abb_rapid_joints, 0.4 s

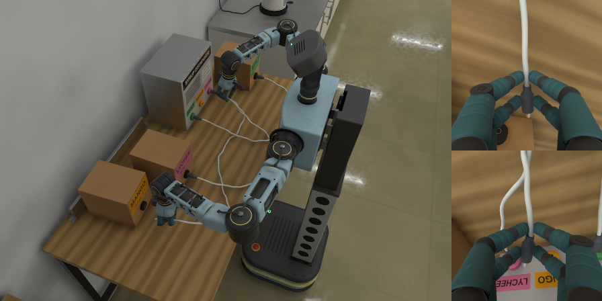R joints 101 55 -102 117 85 -85 -13, 448 -212 965, 13 -9 -99, 26 96 -5, 2, tips 18 -4 129, 19 15 129, -19 15 131, -19 -14 130. L joints 91 90 -99 106 86 -80 -57, 409 454 915, 5 2 -100, -28 96 0, 3, tips 19 9 132, 19 -10 132, -19 -12 130, -19 15 130. Torso joints 695. Base. Camera -49 1010 2118, 24 -60 -76, -93 -38 0
T_ROB_R: MoveAbsJ [101.3,55.3,-102.5,117.4,85.2,-85.0,-13.0], vmax, fine, tool0;
T_ROB_R: g_MoveTo 2.4;
T_ROB_R: Set_thumb [18.2,-3.7,129.3];
T_ROB_R: Set_index [18.6,15.0,129.1];
T_ROB_R: Set_middle [-18.6,14.7,131.0];
T_ROB_R: Set_ring [-18.6,-13.7,130.1];
T_ROB_L: MoveAbsJ [91.1,89.5,-99.3,106.3,85.9,-79.7,-56.6], vmax, fine, tool0;
T_ROB_L: g_MoveTo 2.8;
T_ROB_L: Set_thumb [18.8,8.9,132.4];
T_ROB_L: Set_index [18.6,-10.1,132.3];
T_ROB_L: Set_middle [-18.6,-12.4,130.3];
T_ROB_L: Set_ring [-18.6,15.0,130.4];
Set_torso [694.6];
Set_base [0.0,0.0,0.0];

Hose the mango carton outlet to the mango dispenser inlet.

T_ROB_R: MoveAbsJ [94.3,49.7,-104.8,106.5,84.4,-74.4,-41.1], vmax, fine, tool0;
T_ROB_R: g_MoveTo 0.0;
T_ROB_R: Set_thumb [18.4,19.9,112.9];
T_ROB_R: Set_index [18.6,-20.5,105.9];
T_ROB_R: Set_middle [-18.6,-26.1,102.0];
T_ROB_R: Set_ring [-18.6,24.4,103.4];
T_ROB_L: MoveAbsJ [89.5,82.0,-99.4,102.6,86.7,-77.6,-66.2], vmax, fine, tool0;
T_ROB_L: g_MoveTo 0.0;
T_ROB_L: Set_thumb [18.9,-23.2,111.5];
T_ROB_L: Set_index [18.6,32.8,97.9];
T_ROB_L: Set_middle [-18.6,25.6,102.5];
T_ROB_L: Set_ring [-18.6,-24.6,103.5];
Set_torso [696.5];
Set_base [0.1,-0.1,0.0];
